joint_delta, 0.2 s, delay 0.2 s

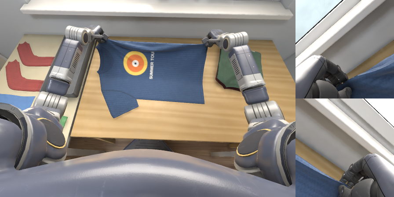R joints 45 52 -61 68 34 -45 14, 689 -311 167, 28 0 -96, 96 0 28, 0, tips 17 48 120, 20 62 126, 3 58 124, -12 55 122, -28 57 109. L joints 42 49 -53 68 30 -47 9, 692 304 166, 28 0 -96, -96 1 -28, 0, tips 17 -46 121, 21 -62 126, 3 -59 125, -13 -53 122, -28 -55 109. Torso joints 612. Base. Head 3 66. Camera 95 3 690, 41 2 -91, 5 -100 0

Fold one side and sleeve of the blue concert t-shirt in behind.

R515523519563486490524500t503525485i500477491m501492497r500499500l500499500 L507520527559492487512500t503474484i499524490m502510496r500499500l500500500 B500500500
